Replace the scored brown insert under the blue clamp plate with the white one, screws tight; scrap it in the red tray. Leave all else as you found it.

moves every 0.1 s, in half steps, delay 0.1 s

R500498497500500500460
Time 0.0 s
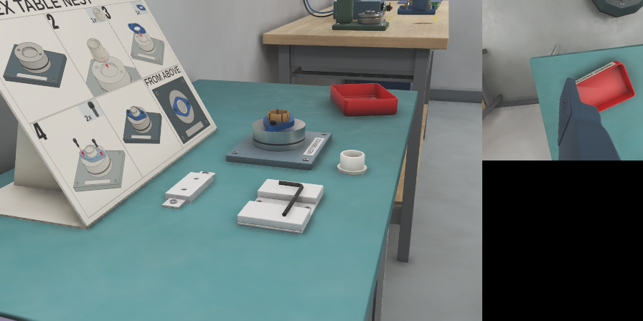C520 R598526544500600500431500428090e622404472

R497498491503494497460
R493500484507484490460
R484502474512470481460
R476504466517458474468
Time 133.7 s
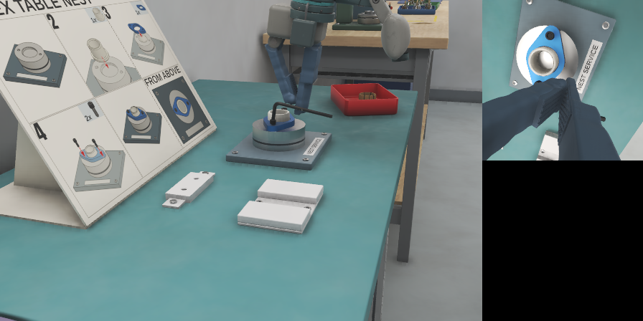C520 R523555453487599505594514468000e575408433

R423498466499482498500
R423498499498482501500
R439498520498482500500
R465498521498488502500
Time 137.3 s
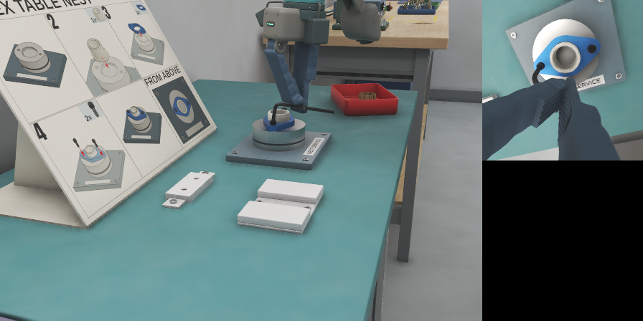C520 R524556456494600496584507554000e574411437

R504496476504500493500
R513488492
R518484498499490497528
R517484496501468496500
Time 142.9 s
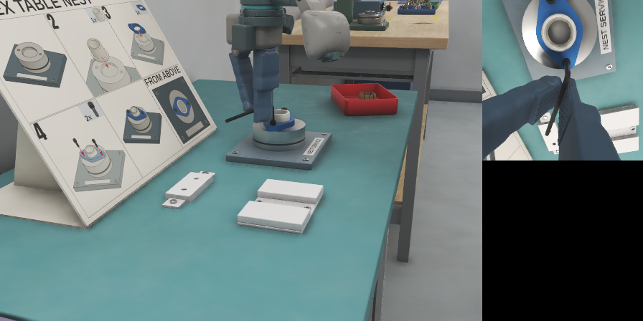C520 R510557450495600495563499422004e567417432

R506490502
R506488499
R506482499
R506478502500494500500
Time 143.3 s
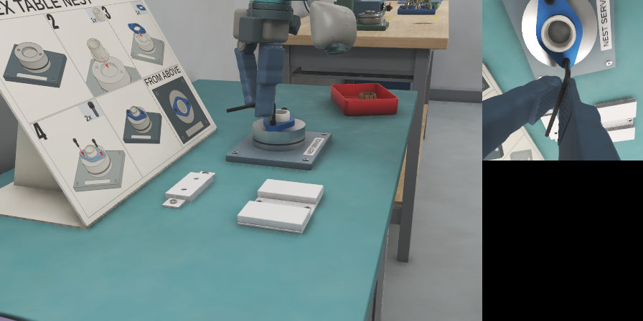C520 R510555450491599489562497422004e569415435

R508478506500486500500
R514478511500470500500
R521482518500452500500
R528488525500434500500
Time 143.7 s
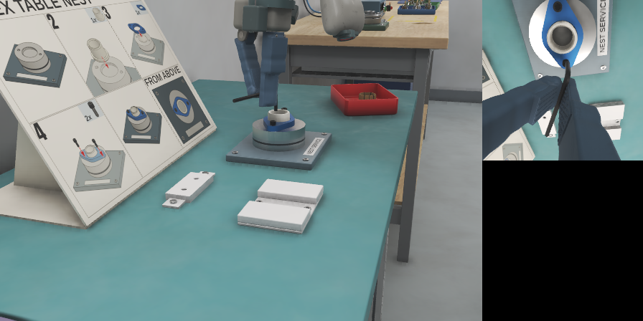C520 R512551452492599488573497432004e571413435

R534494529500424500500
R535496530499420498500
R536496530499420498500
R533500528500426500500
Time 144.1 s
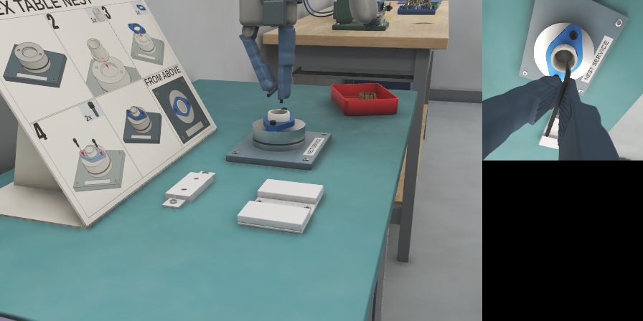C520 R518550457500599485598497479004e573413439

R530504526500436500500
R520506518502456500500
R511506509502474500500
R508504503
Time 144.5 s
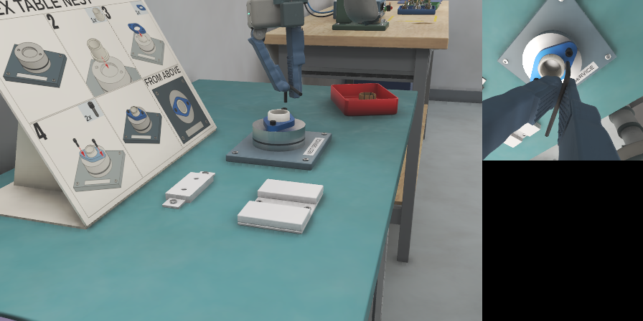C520 R522552462506599486598497518004e573414442

hold
R502498500500500500500
hold
hold
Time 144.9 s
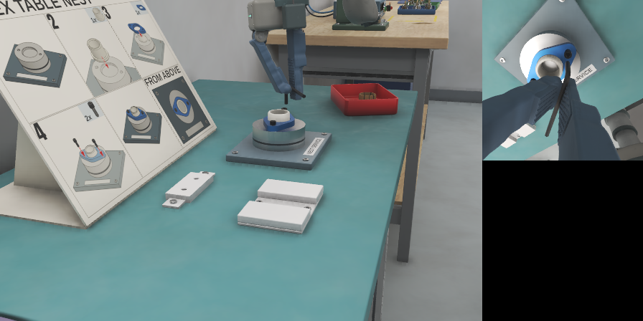C520 R523552462506599487598497521004e573415442

R501502506502496502500
R499506512502494502500
R499506512
R501504504
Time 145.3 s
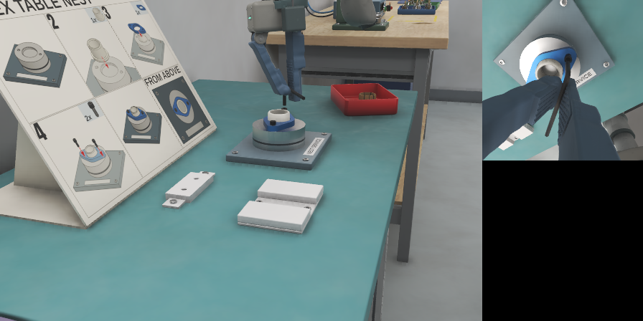C520 R522554464506599488597497524004e573415443

R502502500
R503504497
R502504499
R502504499500504500500
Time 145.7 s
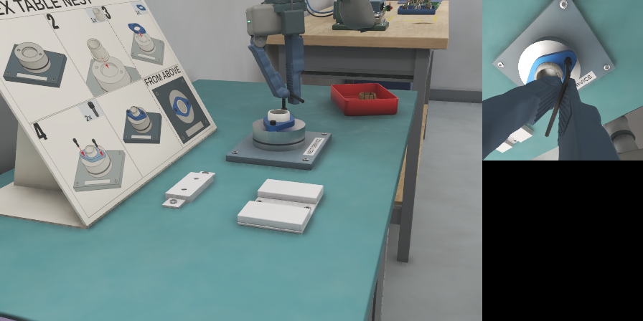C520 R522555464506599488597498524004e572416443

R500502498500508500500
R500502498500516500500
R497500497500530502500
R492500499500546502500
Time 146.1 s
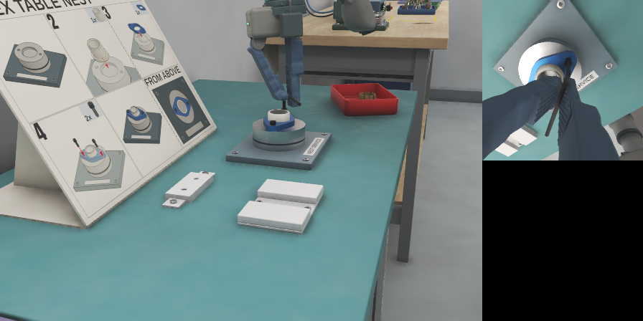C520 R522556464504599488599497516003e572417443

R486500500500568500500
R482500501498588500500
R480500506498596500500
R484500509498598501500
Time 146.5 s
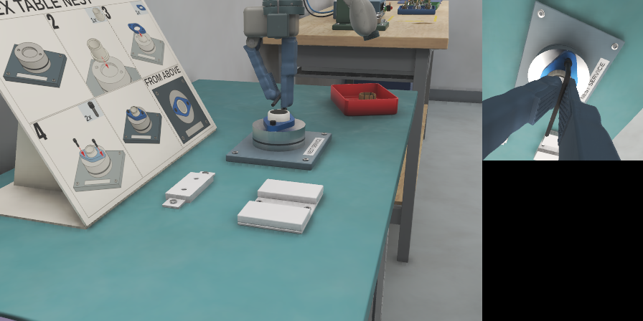C520 R518556464498599487594498465003e572417444

R485500511500598500500
R487500514501598502500
R491500517499598501500
R493500520499598502500
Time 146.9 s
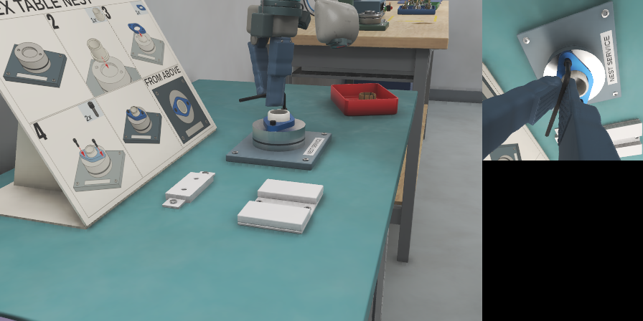C520 R514556466490599492551498414003e572416444

R498500521500598500500
R502500521500598500500
R506500521500598502500
R509500521500596500500
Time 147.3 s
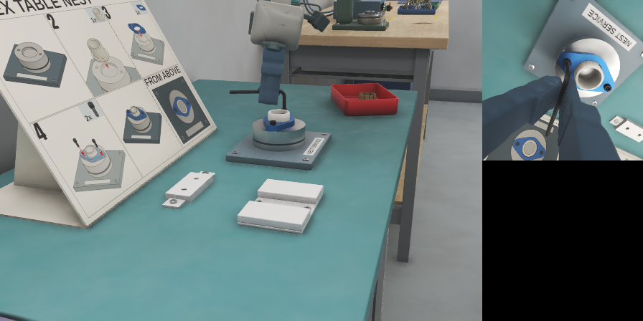C520 R513556471487599500485498401003e573416443

R512500516500580500500
R511500511500558500500
R508500502500520500500
R504500495500486500500
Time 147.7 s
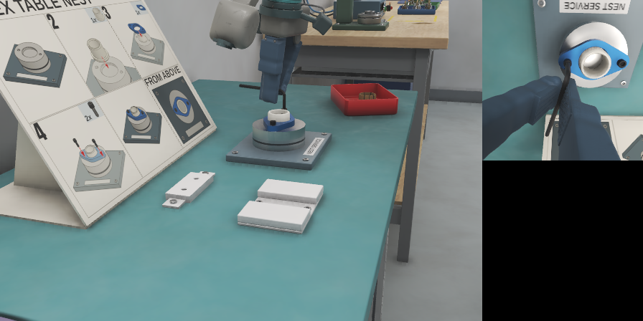C520 R514556474488599506439498421003e573415443

R502502493500476500500
R503502493500482500500
hold
hold
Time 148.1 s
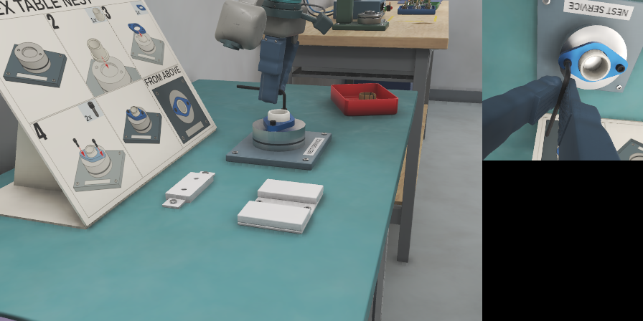C520 R514556473487599505450498413003e573415443

hold
R502498499
hold
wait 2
R502498499501500502510
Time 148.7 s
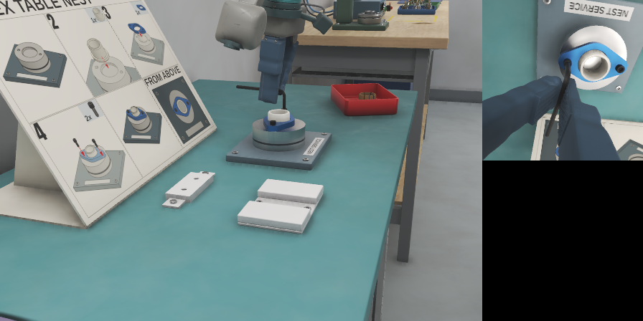C520 R514556473488599505450498413003e573415443

hold
hold
hold
hold
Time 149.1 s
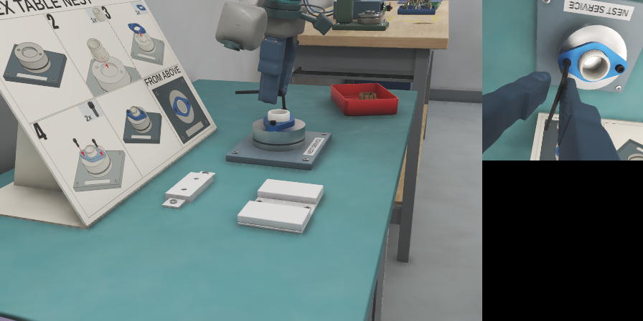C520 R514556473487599505450498413016e573415443

R504498495499500498500
R503494494
R504482495
R502468496500500500484
R501458497501498497500
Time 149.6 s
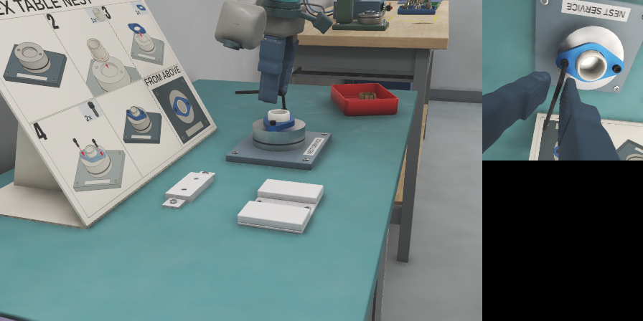C520 R514555473488599505450498413016e573415442

R491460496504496491500
R475476500508494482500
R463492504510494476500
R465500507510494477500
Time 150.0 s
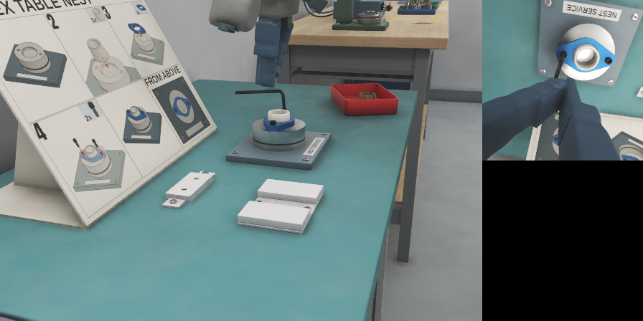C520 R512548472494600507453503412000e573413439

R476498505509494482500
hold
R500496500
hold
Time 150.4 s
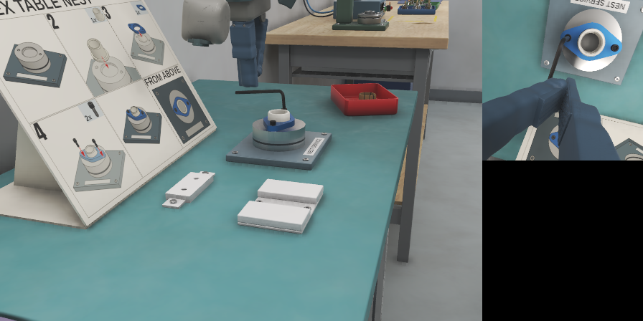C520 R506548473506599512457514411000e567419437

hold
hold
R503498501
R503504501
R503516501
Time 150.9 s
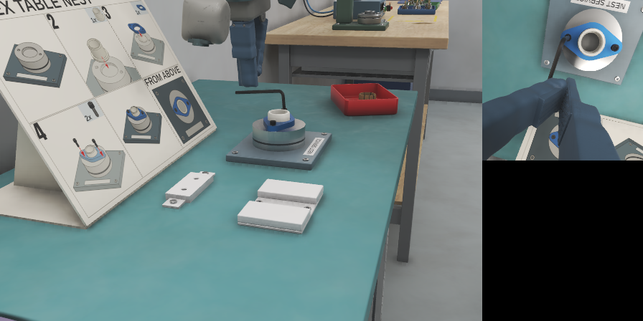C520 R506548473506599513457514411000e567419437

R502528499
R504530498
R506524504
R509510515500498500500
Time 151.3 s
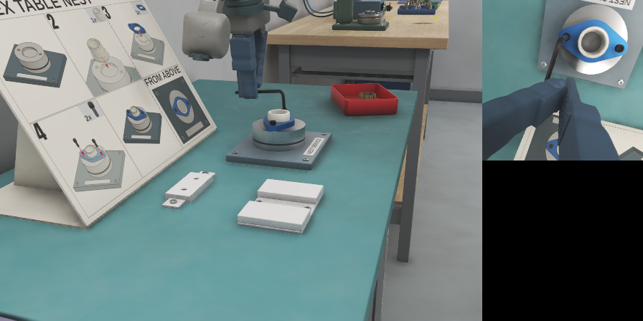C520 R506554473506599512457514411000e565423438

R511502524500496500500
R514496525500492500500
R519498522500492500500
R523496523500490500500
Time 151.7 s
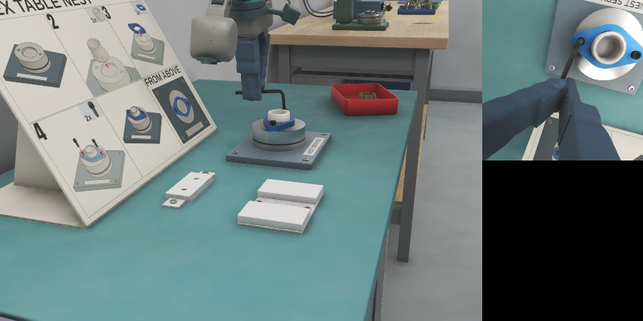C520 R508555477506599513461514409000e565424440

R532498526500488500500
R546498525500484500500
R564498517500480500500
R578496499500476500500
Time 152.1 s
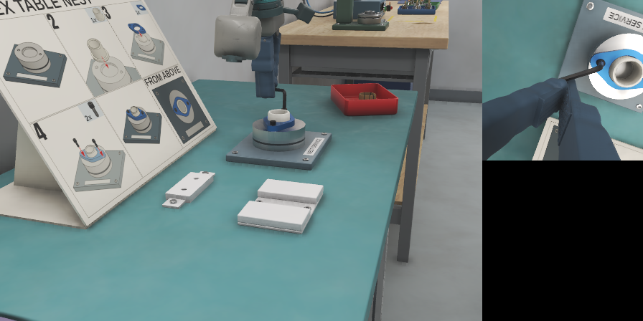C520 R515555482505599513469514406000e568421443

R582496474500474500500
R572498441500474500500
R550498421500474500500
R517498421500474500500
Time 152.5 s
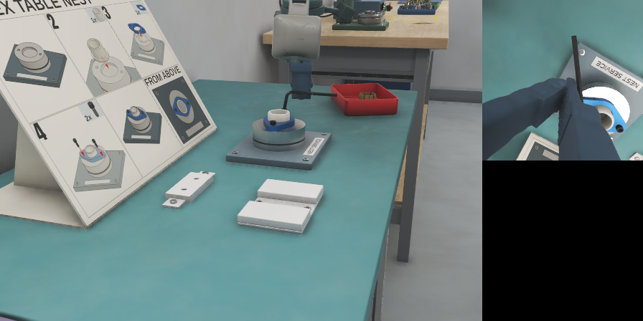C520 R529555475502599514487514402000e575413442

R484498435500474498500
R453500446500474498500
R430498464500474500500
R416498496498472500500
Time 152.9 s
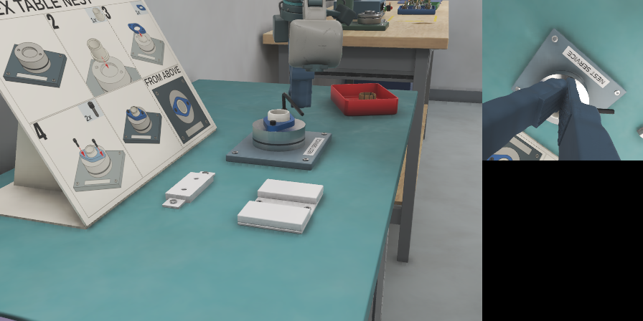C520 R524555462500599514506514401000e573410434

R417496529498472500500
R441498556498474500500
R472498568500474502500
R505496573501474502500
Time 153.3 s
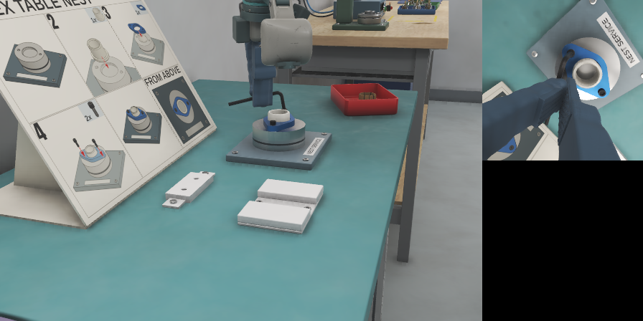C520 R510555469498599513524513404000e568417436

R534498568501474502500
R565498552499474502500
R582498526500472500500
R587496487502472501500
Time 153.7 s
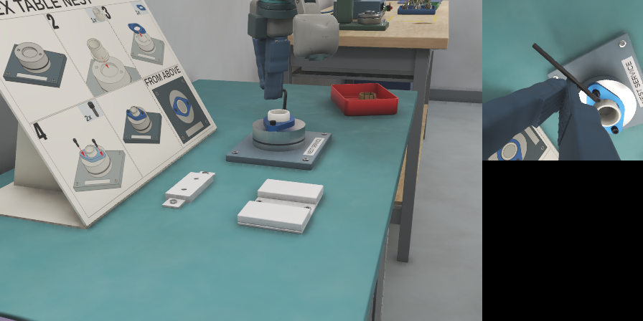C520 R518556481494599512542513410000e572417444

R573496454502474501500
R549498436500474500500
R516498432499474497500
R484500427500474497500
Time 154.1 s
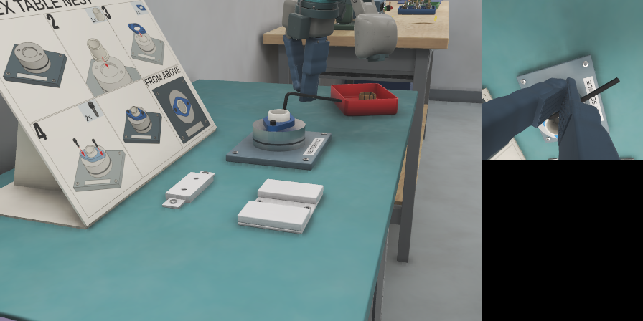C520 R530555472491599512558515420000e578409442

R451498433500474500500
R422498456500472500500
R415498482500476500500
R446498496
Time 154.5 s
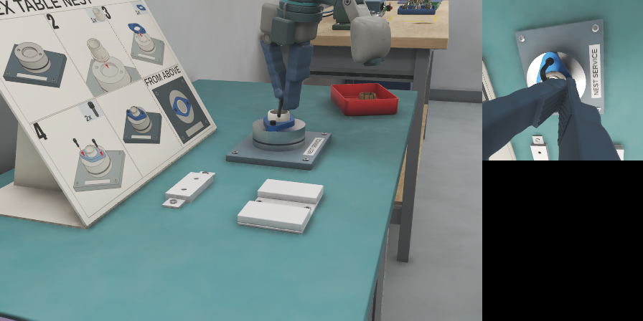C520 R518555461490599510573514433000e573410435

R484496500498496501500
hold
hold
R486498517500490500500
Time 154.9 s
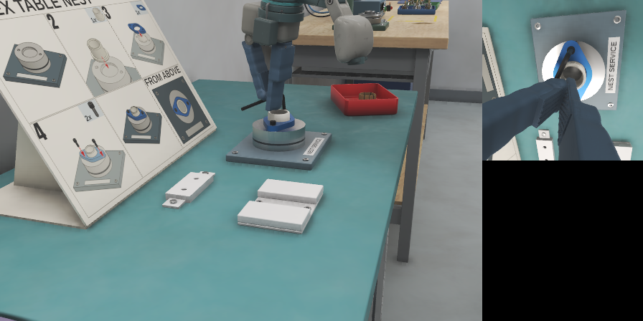C520 R514555461490599509575514435000e571413434

R468498537500480500500
R470500562500474500500
R491500576498472501500
R527498578498472501500
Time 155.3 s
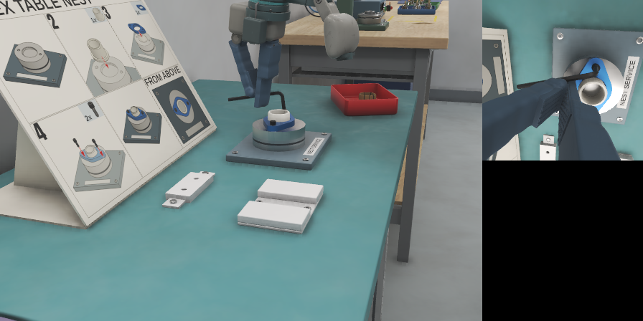C520 R509556470489599508583514446000e570416438

R559494568501474502500
R578496536501474502500
R581496504501474502500
R572498470500472500500
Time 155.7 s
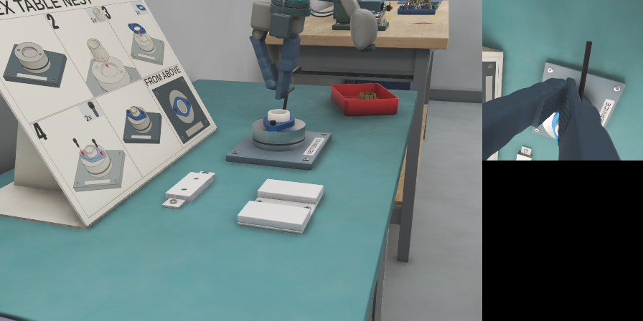C520 R520556481487599505592514463000e575415447

R555498446502472499500
R527500425501474498500
R499498414500474498500
R460498422500474498500
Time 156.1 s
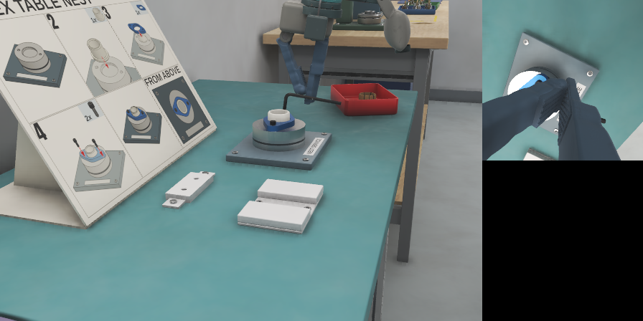C520 R529556470486599503597514481000e579409444

R430498442500472500500
R423498474498472500500
R434498504498472500500
R446498538498474500500
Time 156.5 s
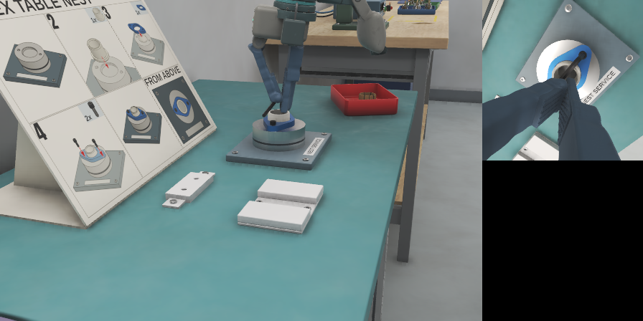C520 R516556460486599500599514500000e573411437

R459498562500474502500
R490496583500474502500
R524496588500474502500
R554498569500474500500
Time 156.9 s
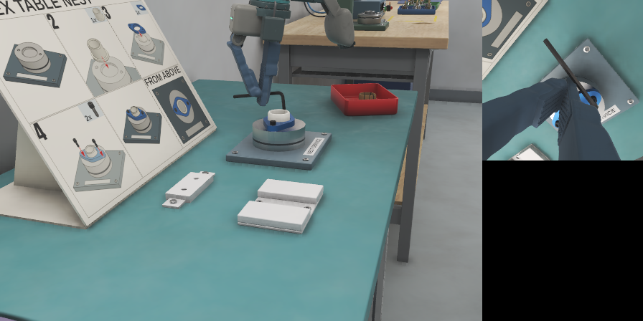C520 R511556475487599497597514521000e572418447

R567498538500474498500
R573498500503474497500
R574498474504474495500
R561498455503484493500
